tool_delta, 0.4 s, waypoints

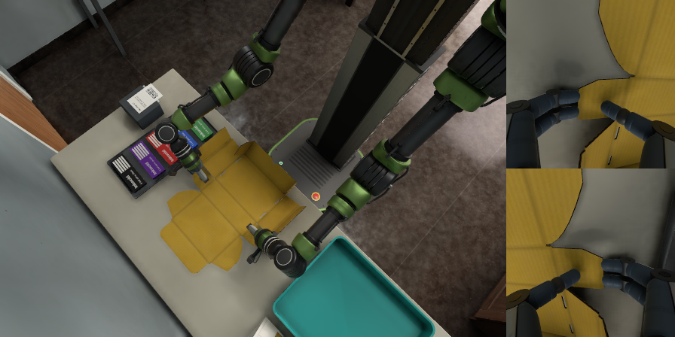R -186 1139 368, 14 98 -15, -67 20 71, 27, tips 0 -22 130, 12 22 131, -12 22 130. L 42 1139 128, -14 98 15, -67 -20 71, 27, tips 0 22 129, 12 -22 131, -12 -22 130. Base. Camera 1943, 2 94 33, 100 -2 0

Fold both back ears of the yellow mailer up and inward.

R500485475500500500499t500500500i500499500m500498500 L500515475499499499499t500500500i500501500m500500500 B500500500
